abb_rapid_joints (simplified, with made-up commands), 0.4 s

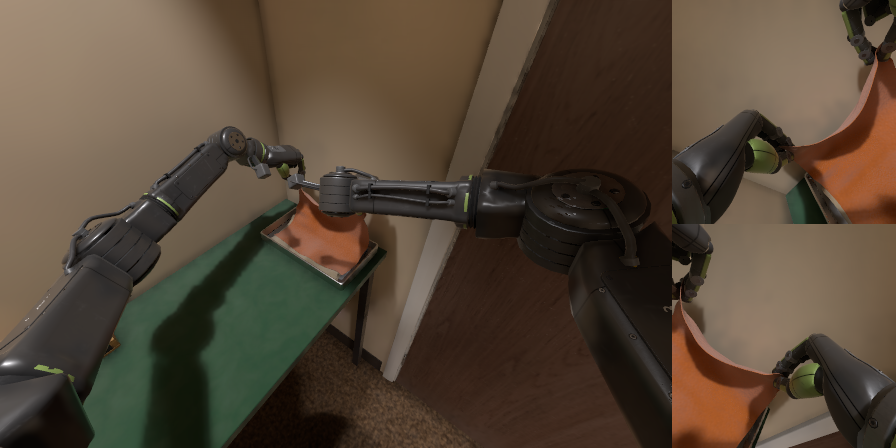R joints 96 -1 -107 74 44 -80 101, 621 46 154, 32 -8 -95, 91 -24 33, 0, tips 15 38 126, 25 50 125, 8 50 127, -10 43 56, -22 42 51. L joints 70 33 -53 52 88 -51 -40, 713 231 149, 28 -14 -95, -70 64 -30, 0, tips 16 -42 125, 24 -51 126, 6 -45 124, -10 -43 56, -22 -42 50. Torso joints 390. Base. Head 10 42. Camera 107 17 565, 73 13 -67, 18 -98 0
T_ROB_R: MoveAbsJ [96.4,-1.1,-107.2,74.5,43.7,-80.2,101.5], v10, fine, tool0;
T_ROB_R: g_MoveTo 0.0;
T_ROB_R: Set_thumb [15.2,37.6,125.5];
T_ROB_R: Set_index [24.6,50.3,125.4];
T_ROB_R: Set_middle [8.3,50.4,127.0];
T_ROB_R: Set_ring [-10.2,42.9,56.1];
T_ROB_R: Set_little [-22.1,41.9,51.0];
T_ROB_L: MoveAbsJ [70.4,32.8,-52.8,52.5,88.2,-50.9,-39.6], v10, fine, tool0;
T_ROB_L: g_MoveTo 0.0;
T_ROB_L: Set_thumb [16.1,-41.6,124.6];
T_ROB_L: Set_index [24.3,-50.6,125.6];
T_ROB_L: Set_middle [6.3,-44.6,124.3];
T_ROB_L: Set_ring [-10.1,-42.7,55.6];
T_ROB_L: Set_little [-22.0,-41.8,50.5];
Set_torso [389.5];
Set_base [0.0,0.0,0.0];
Set_head [10.1,42.1];

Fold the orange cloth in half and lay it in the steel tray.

T_ROB_R: MoveAbsJ [95.9,-1.2,-108.0,74.0,42.3,-79.7,102.0], v20, fine, tool0;
T_ROB_R: Set_thumb [16.1,54.3,119.9];
T_ROB_R: Set_index [22.4,44.4,123.4];
T_ROB_R: Set_middle [5.8,40.9,122.0];
T_ROB_R: Set_ring [-10.7,42.4,55.7];
T_ROB_R: Set_little [-21.4,41.1,50.8];
T_ROB_L: MoveAbsJ [69.9,32.1,-52.1,51.3,88.8,-49.9,-41.2], v20, fine, tool0;
T_ROB_L: Set_thumb [15.7,-54.2,120.0];
T_ROB_L: Set_index [22.0,-43.6,122.8];
T_ROB_L: Set_middle [5.6,-41.2,122.4];
T_ROB_L: Set_ring [-10.3,-42.9,55.4];
T_ROB_L: Set_little [-21.5,-41.8,50.4];
Set_base [0.2,-0.1,0.0];
Set_head [10.2,42.1];
